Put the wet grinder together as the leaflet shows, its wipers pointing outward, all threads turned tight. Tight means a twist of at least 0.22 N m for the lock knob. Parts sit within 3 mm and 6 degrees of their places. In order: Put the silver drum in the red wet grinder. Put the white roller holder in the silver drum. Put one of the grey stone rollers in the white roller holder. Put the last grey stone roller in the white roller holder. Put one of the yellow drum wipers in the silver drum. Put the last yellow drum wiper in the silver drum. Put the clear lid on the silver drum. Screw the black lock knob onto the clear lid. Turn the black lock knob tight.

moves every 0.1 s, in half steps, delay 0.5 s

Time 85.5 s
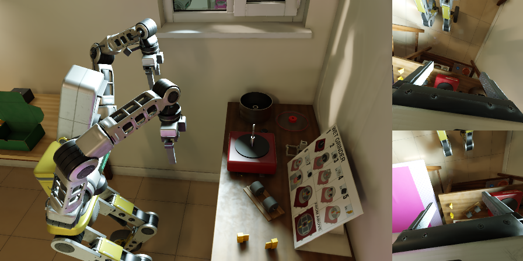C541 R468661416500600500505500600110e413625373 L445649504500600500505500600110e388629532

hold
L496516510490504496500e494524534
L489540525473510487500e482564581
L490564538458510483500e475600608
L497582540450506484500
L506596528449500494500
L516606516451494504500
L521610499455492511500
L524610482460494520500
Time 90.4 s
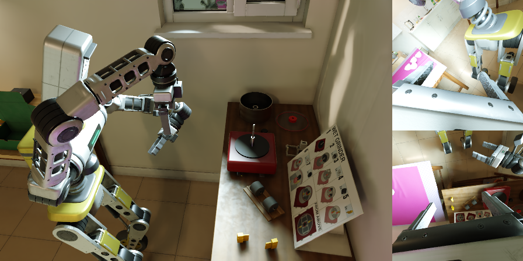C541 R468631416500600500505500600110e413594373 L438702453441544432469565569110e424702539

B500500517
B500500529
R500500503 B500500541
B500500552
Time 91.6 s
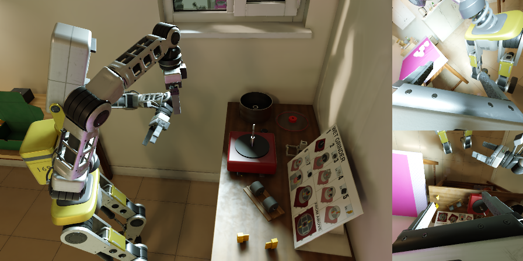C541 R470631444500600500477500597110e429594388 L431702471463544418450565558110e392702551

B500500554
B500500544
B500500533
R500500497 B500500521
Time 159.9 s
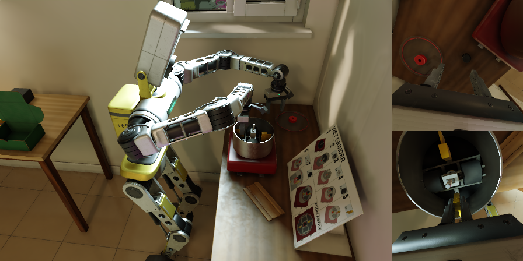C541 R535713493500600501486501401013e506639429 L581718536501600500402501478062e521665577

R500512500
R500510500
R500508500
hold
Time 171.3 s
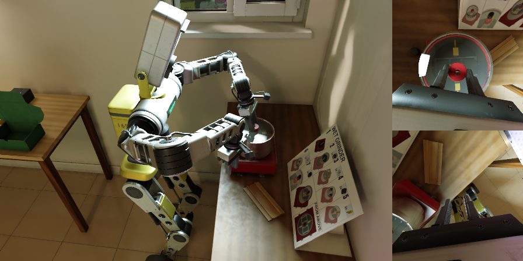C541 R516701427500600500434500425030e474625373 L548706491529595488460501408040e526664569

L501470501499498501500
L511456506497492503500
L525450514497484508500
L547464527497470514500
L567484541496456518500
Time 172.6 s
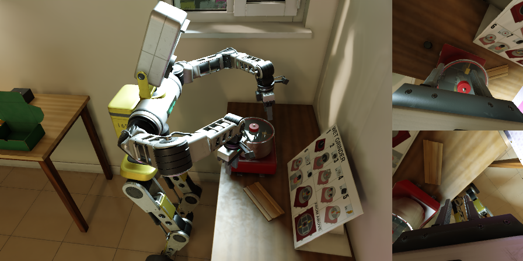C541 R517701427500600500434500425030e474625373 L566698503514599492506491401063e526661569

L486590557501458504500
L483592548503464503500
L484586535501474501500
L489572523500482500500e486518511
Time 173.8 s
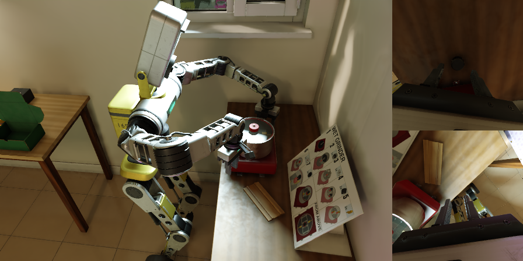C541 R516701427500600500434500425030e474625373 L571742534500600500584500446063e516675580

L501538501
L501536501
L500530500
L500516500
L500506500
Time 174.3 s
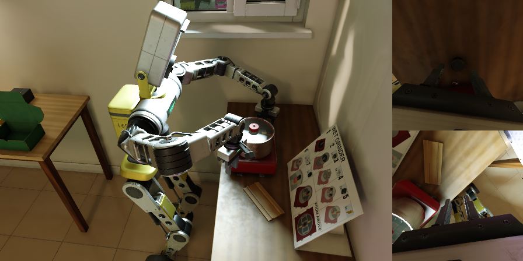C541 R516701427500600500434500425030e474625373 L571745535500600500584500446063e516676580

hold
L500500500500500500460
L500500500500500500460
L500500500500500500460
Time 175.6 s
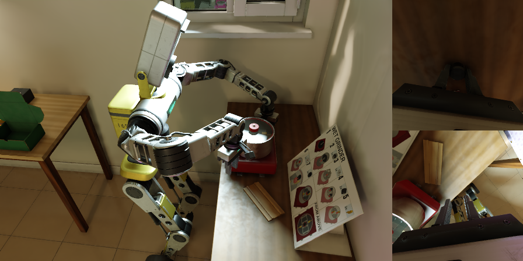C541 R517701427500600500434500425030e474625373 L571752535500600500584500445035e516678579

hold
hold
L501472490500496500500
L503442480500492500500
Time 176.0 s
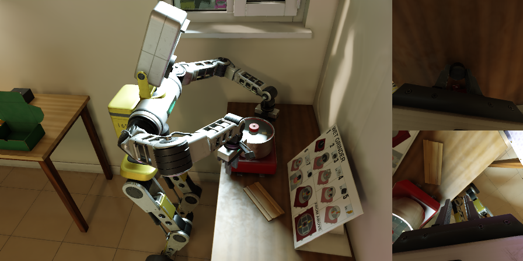C541 R517701427500600500434500425030e474625373 L571745535500600500584500445035e516676580

L501418470499488501500
L499408465499486501500
L493402459499482501500
L486402455499480501500
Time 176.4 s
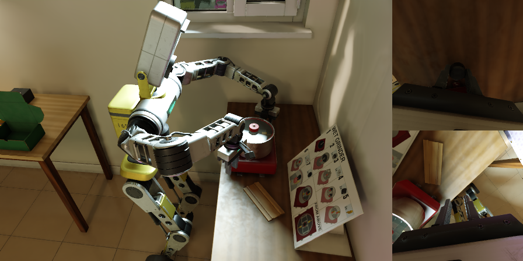C541 R517701427500600500434500425030e474625373 L571743535500600500584500446035e516676580

L482406451499482501500
L474410446499484501500
L466418443501484501500
L459424439501486501500e523464469
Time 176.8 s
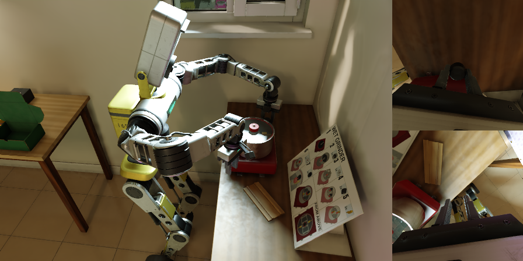C541 R517701427500600500434500425030e474625373 L571724528500600499589499454035e519669578

L452434432501486501500e517448469
L448444428501484501500e516436465
L446458427500484500500e514442460
L449474432500486500500e511452460
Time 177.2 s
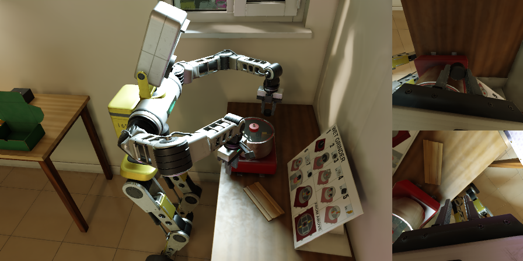C541 R517701427500600500434500425030e474625373 L567706518500600498594499466035e522664574

L460496449501488501500
L473508465500492500500
L486508483
R500500500 L496504496500500500500
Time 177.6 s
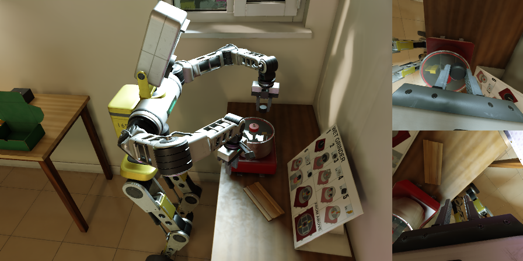C541 R516701427500600500434500425030e474625373 L557691504500600499597500477035e526654567

hold
hold
L501502501
L500508503
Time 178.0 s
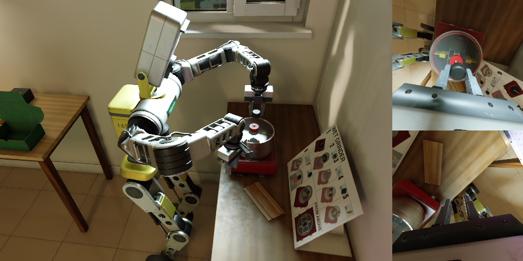C541 R517701427500600500434500425030e474625373 L548689491500600500599500486035e529648560

L500514503
L500516500
L500518500
L500520500
L500522500
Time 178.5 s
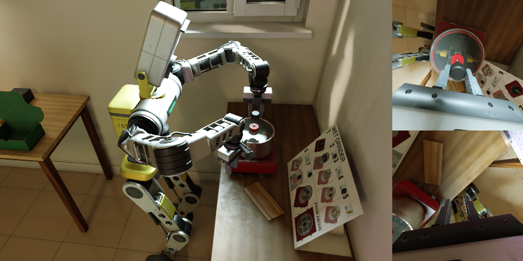C541 R517701427500600500434500425030e474625373 L548690491500600500599500486035e529648560

L500522500
L500520500
L500520503
L500518503
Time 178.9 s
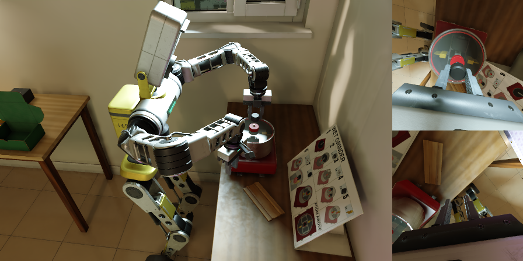C541 R517701427500600500434500425030e474625373 L548693491500600500599500486035e529649560

L500514500
L501510499
hold
hold
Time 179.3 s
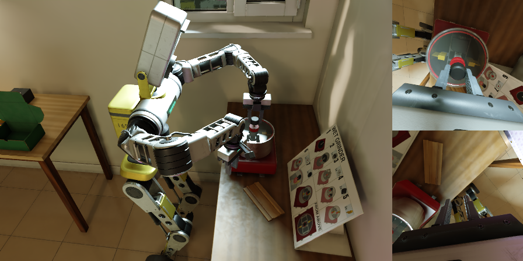C541 R517701427500600500434500425030e474625373 L548698491500600500599500486035e529652561

L500504500
L500500500
L499496499
hold
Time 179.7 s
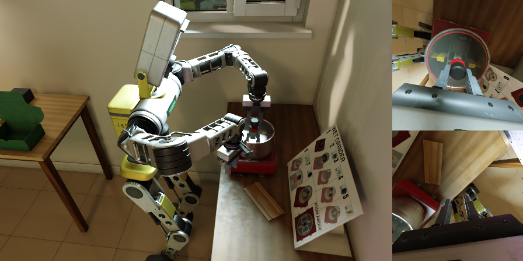C541 R516701427500600500434500425030e474625373 L548699492500600500599500486035e529653561

hold
hold
L500504500
L500508500
L499508501
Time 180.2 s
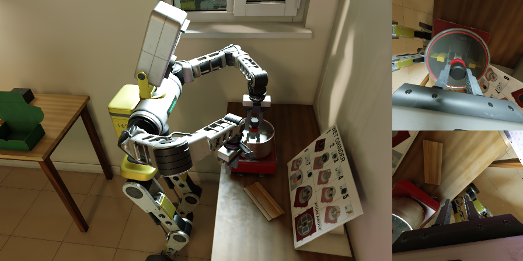C541 R517701427500600500434500425030e474625373 L547699492500600500599500486035e529652561

L499506501
hold
hold
L501502501501520501500
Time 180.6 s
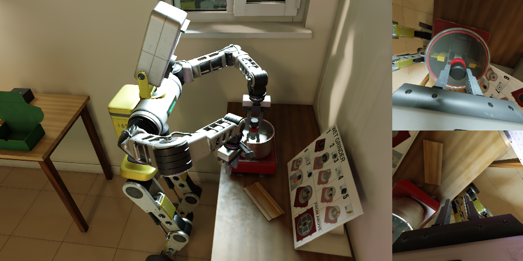C541 R517701427500600500434500425030e474625373 L547700492500600500599500486035e529653561

L501504501501558501500
L501504501500584500500
L500504503500594500500
L500502503500594500500
L500502503500594500500
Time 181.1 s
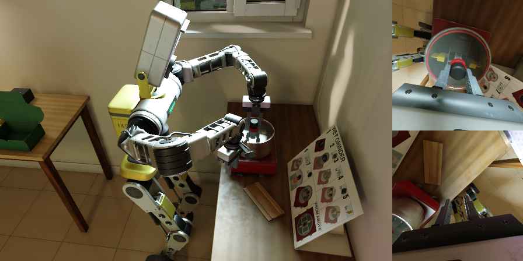C541 R516701427500600500434500425030e474625373 L547700491500600500599500486035e529653561

L499504501500594500500
L499504501500594500500
L500502503500594500500
L500502503500594500500
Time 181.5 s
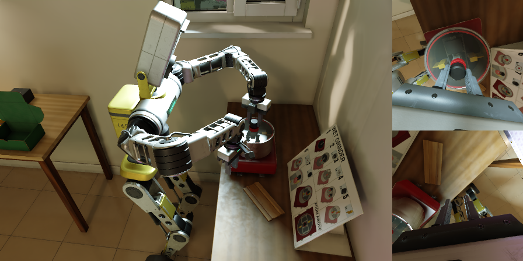C541 R516701427500600500434500425030e474625373 L547700491500600500577500436035e529654561

L500504503500594500500
L500504503500596500500
L500502503500596500500
L500504503500594500500
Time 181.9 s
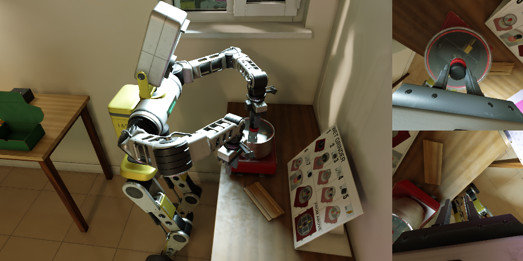C541 R517701427500600500434500425030e474625373 L547701491500600500508500400035e529656561

L500504503500594500500
L500502503500594500500
L500504503500594500500
L500504503500594500500
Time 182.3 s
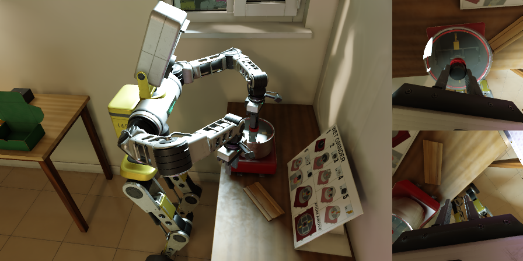C541 R516701427500600500434500425030e474625373 L547701491500600500440500420035e530657561

L500502503501594501500
L500502503501594501500
L500504503500594500500
L500504503500594500500
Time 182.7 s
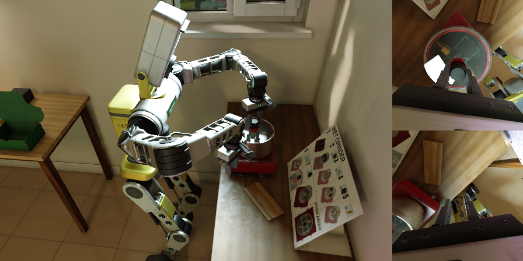C541 R516701427500600500434500425030e474625373 L547701491500600500405500469035e530658560

L500504503500594500500
L500504503500594500500
L500504503500594500500
L501504501500596500500
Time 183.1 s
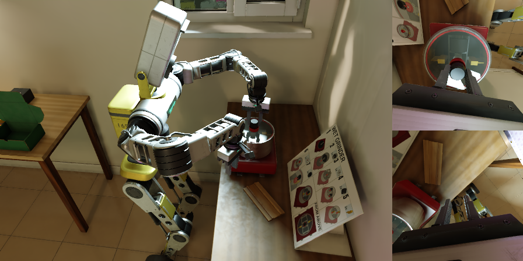C541 R516701427500600500434500425030e474625373 L547701491500600500408500539035e530659560

L501504501500596500500
L501504501500594500500
L501504501500594500500
L501502501500594500500
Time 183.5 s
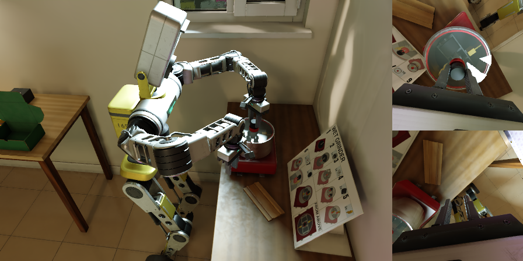C541 R516701427500600500434500425030e474625373 L547701491500600500455500590035e530660560

L501504501500594500500
L501504501500594500500
L501504501500580500500
L501502501500544500500
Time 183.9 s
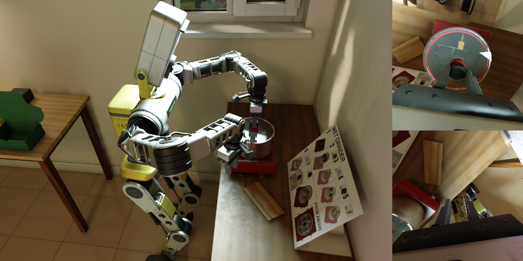C541 R516701427500600500434500425030e474625373 L547701491500600500534500594035e530661560

hold
hold
L501504501500500500511
hold
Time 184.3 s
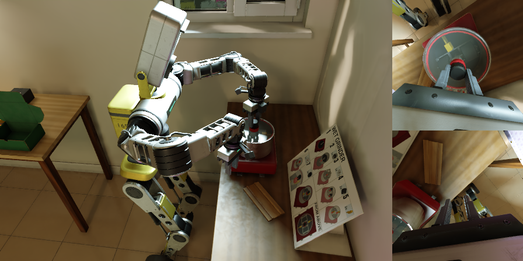C541 R516701427500600500434500425030e474625373 L547701491500600500586500551035e530661560

L500500500500496500500
L499498499500462500500
L499498499500420500500
L500500500500396500500
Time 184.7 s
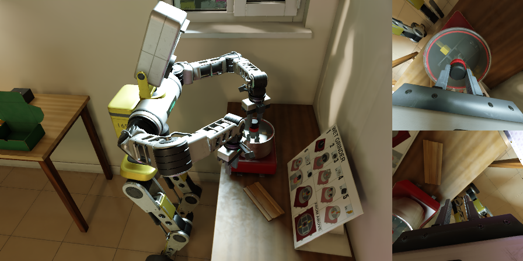C541 R516701427500600500434500425030e474625373 L547701491500600500592500540040e530661560

L500500500500390500500
L500500500500390500500
L500500500500392500500
L500500500500392500500e500490503
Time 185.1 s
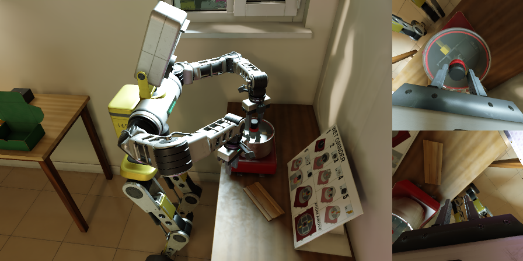C541 R516701427500600500434500425030e474625373 L547701492500600500582500558046e530661560

L500500500500390500500
L500500500500390500500
L500502500500390500500
L500500500500390500500
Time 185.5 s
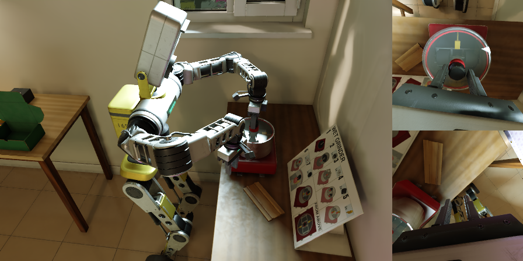C541 R517701427500600500434500425030e474625373 L547701492500600500513500599046e530662560

L500500500500390500500
L500500500500392500500
L500500500500392500500
L500500500500390500500
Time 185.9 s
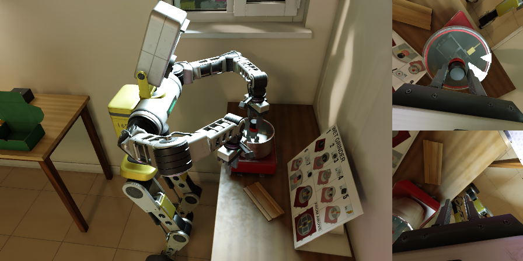C541 R517701427500600500434500425030e474625373 L547701492500600500435500576046e530660560

L500500500500390500500
L500500500501390499500
L500500500501390499500
L500500500500392500500e497492503
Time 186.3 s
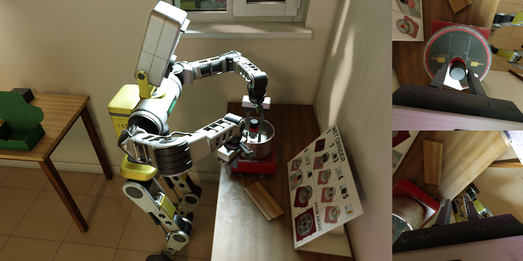C541 R516701427500600500434500425030e474625373 L547701492500600500400500504046e530660560

L500500500500392500500
L500500500500390500500
L500500500500390500500
L500500500500390500500
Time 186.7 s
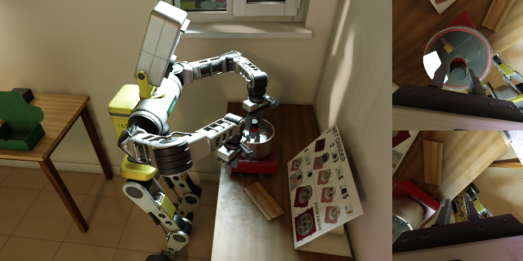C541 R517701427500600500434500425030e474625373 L547701492500600500430500428046e530660560

L500500500500390500500
L500500500500392500500
L500500500500392500500
L500500500500390500500
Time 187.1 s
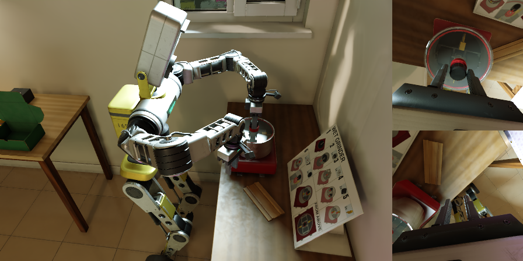C541 R516701427500600500434500425030e474625373 L547701492500600500506500400046e530659560

L500500500500392500500e500494500
L500500500500428500500
L500500500500472500500
hold
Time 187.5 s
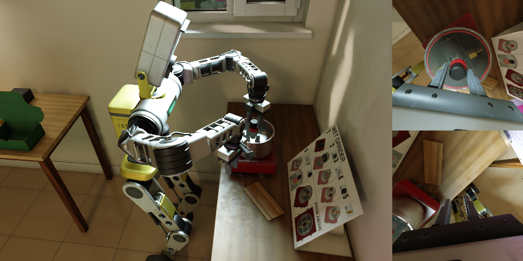C541 R517701427500600500434500425030e474625373 L547701492500600500577500437046e530659560

L500500500500500500460
L500500500500500500460
L500500500500500500490
L500500500500502500490
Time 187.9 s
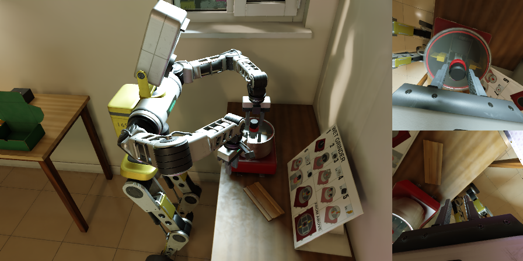C541 R516701427500600500434500425030e474624373 L547701492500600500600500495046e530658561

L500500500500502500490
L500500500500500500500
hold
hold
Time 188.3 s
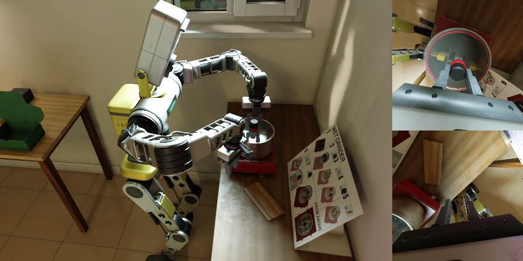C541 R516701427500600500434500425030e474624373 L547701492500600500600500496035e530658561

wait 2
L500500500500546500500
L500500500500592500500
L500500500500608500500
L500500500500610500500
L500500500500610500500
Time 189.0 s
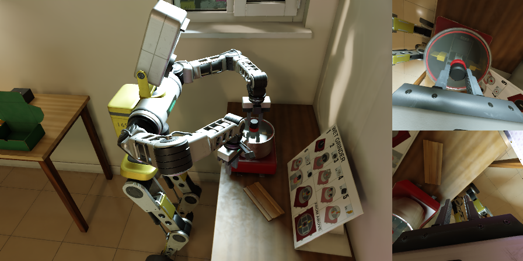C541 R517701427500600500434500425030e474624373 L547701492500600500600500495035e530658561

L499500501500610500500
L499500501500610500500
L499500501500610500500
L499500501500610500500
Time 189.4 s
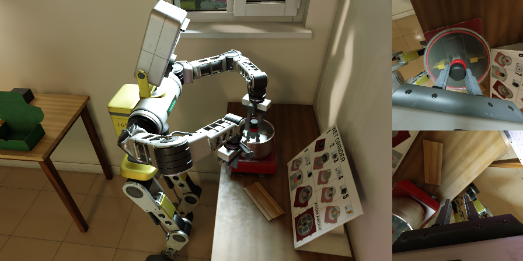C541 R517701427500600500434500425030e474624373 L547701492500600500577500436035e530659560

Re499500501 L499500501500610500500e499496501
L497500503500610500500
L499500504500610500500
L499500504500610500500
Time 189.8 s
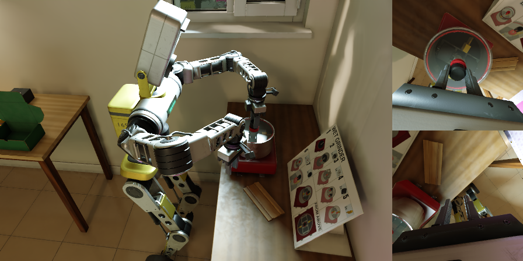C541 R517701427500600500434500425030e474624373 L547701491500600500493500400035e530660560

L499500504500608500500
L499500504501608501500
L499500504501610501500
L501500504500610500500
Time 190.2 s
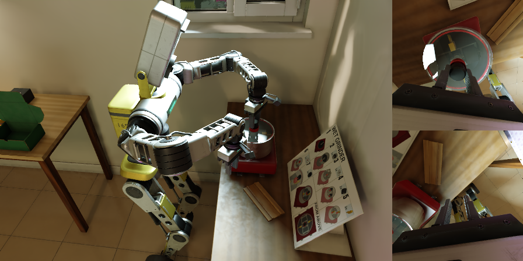C541 R517701426500600500434500425030e474624373 L547701491500600500428500430035e530660560

L501500504500610500500
L501500504500610500500
L501500504501610499500
L501500504501608499500
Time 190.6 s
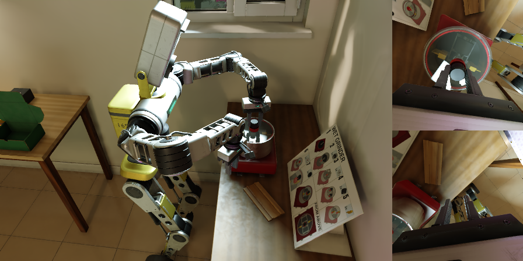C541 R517701427500600500434500425030e474624373 L547701491500600500401500516035e530661560

L503500503500608500500
L503500503500610500500e501492499
L503500503501610499500
L503500503500610500500
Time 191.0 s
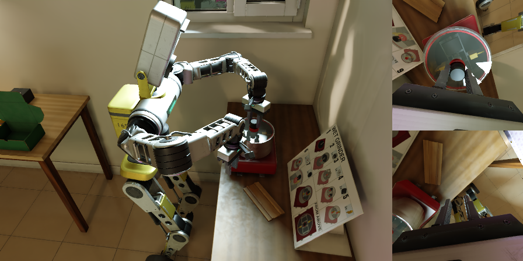C541 R516701427500600500434500425030e474624373 L547701491500600500437500578035e530661560

L503500503500610500500
L501500501500608500500
L501500501500600500500
L503500500500564500500
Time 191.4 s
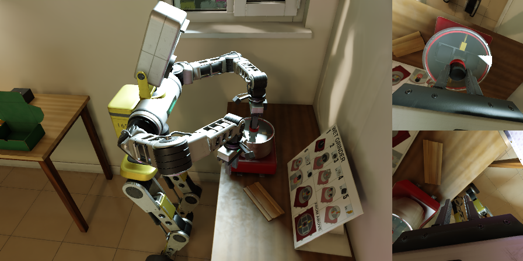C541 R516701427500600500434500425030e474625373 L547701491500600500525500597035e530661560

hold
hold
L500500500500500500500
hold
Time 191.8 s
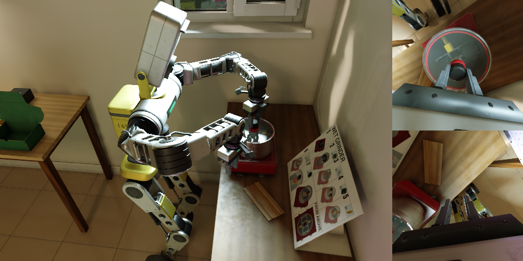C541 R517701427500600500434500425030e474625373 L547701492500600500587500549035e530662560

L500500500500500500511
hold
hold
hold
L500500500500492500500
